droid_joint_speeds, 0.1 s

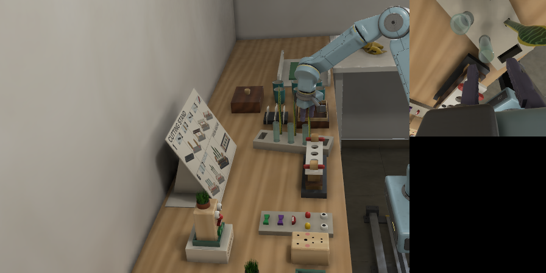R joints 63 25 44 111 -42 53 22, 466 -235 152, 10 -9 -99, -65 -76 0, 37. Torso joints 496. Camera 439 1421 959, 22 -86 -46, -98 -19 -11

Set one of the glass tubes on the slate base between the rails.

[-0.09, -0.01, -0.09, 0.03, -0.07, -0.05, 0.17, 0.49, 0.000]
